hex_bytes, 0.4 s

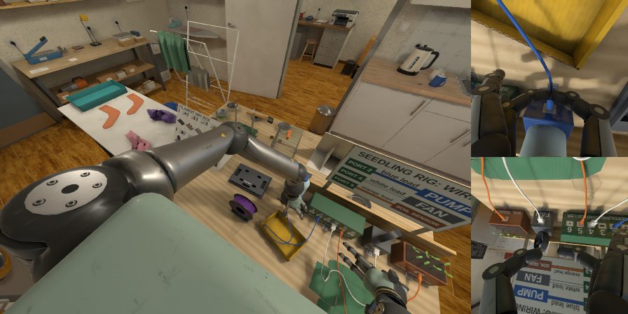R 491 667 47, 54 68 50, -78 19 60, 21, tips 0 -20 129, 23 101 131, 0 19 131, -23 103 129. L 275 787 317, 18 98 4, -81 12 58, 0, tips 0 12 129, 23 -78 145, 0 -6 132, -23 -78 145. Base. Camera 837, 0 77 63, 100 0 0

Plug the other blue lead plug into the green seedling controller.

7FD801808800800800D528008008008008008008008008008008008007E58017FA800800800FF08007CD7CE80080080080085C7A7800800800800800800
